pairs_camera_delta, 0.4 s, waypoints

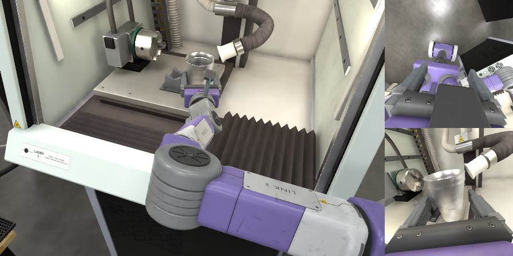R 23 -151 845, -2 -64 76, 100 0 3, 85. L 58 177 51, -3 75 66, -44 -60 66, 94. Camera 516, 3 -75 -67

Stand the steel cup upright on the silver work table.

R: position x=+3 y=-2 z=-95 rotation rx=+0.0 ry=+0.1 rz=+0.1 | L: position x=+0 y=+1 z=+0
